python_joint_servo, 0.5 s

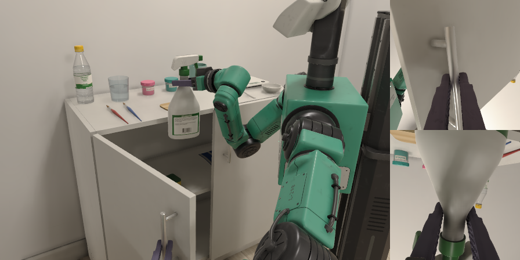R joints 37 7 -48 131 -51 -116 39, 449 -177 483, 83 -52 -19, 53 85 -2, 31. L joints 13 77 -64 77 2 85 39, 365 251 210, 18 -98 1, 98 18 0, 12. Torso joints 501. Camera 155 809 742, 22 -90 -38, -97 -24 0
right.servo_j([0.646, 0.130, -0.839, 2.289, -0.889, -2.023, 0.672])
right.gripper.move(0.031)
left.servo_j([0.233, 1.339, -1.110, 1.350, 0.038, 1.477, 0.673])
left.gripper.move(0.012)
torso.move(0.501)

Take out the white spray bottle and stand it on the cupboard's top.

right.servo_j([0.904, -0.176, -0.437, 2.298, -0.970, -1.970, 0.093])
right.gripper.move(0.021)
left.servo_j([0.230, 1.347, -1.110, 1.351, 0.041, 1.481, 0.671])
left.gripper.move(0.000)
